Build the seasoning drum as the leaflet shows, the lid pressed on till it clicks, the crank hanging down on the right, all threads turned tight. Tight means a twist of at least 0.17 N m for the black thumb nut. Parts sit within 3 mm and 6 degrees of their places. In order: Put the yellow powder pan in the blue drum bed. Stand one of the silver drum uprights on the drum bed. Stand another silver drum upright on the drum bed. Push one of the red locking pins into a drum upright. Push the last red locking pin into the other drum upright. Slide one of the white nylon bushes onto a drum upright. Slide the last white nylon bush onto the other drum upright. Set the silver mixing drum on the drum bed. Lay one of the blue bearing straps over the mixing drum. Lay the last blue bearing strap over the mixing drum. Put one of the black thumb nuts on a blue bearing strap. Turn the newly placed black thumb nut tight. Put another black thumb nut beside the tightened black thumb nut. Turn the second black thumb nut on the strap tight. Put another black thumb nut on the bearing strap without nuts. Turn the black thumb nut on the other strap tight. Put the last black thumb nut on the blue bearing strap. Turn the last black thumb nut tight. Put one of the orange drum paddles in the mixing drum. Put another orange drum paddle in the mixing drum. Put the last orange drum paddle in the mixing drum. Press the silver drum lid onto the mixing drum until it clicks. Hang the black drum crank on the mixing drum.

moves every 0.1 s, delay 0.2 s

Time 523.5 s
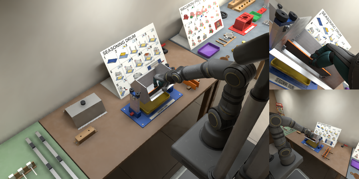C546 R529740488492599509440488579000t512533604i521543606m505545605e591650416

hold
hold
Rt506529484i494484492m499487492
Rt503514495i498492497m499494497
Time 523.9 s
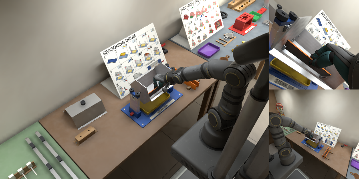C546 R529740488491599510440487579000t513533604i521543606m505545605e591650416

Rt500499500i499500500m501500500
Ri499501500m501501500
Rt500499500i499502500m500502500
Rt500499500i500502500m500502500
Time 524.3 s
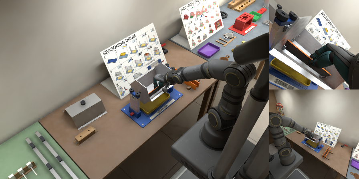C546 R529740488491599510440487579000t513532605i522543606m505545605e591650416

Rt500497499i500505500m500504499
Rt500492500i500510500m500507500
Rt500494500i499509500m500505500
Rt500497500i499505499
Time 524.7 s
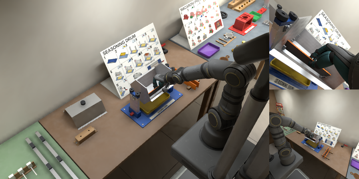C546 R529740488491599510440487579005t512530605i521546606m505548605e591650416

Ri499501499m500501500
hold
hold
hold
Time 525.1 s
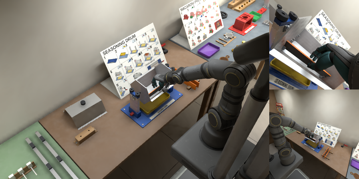C546 R529740488491599510440487579016t512525604i520554605m505553605e591650416

R500498500
R500487500
R501472501500500499500
R501452503500499498500
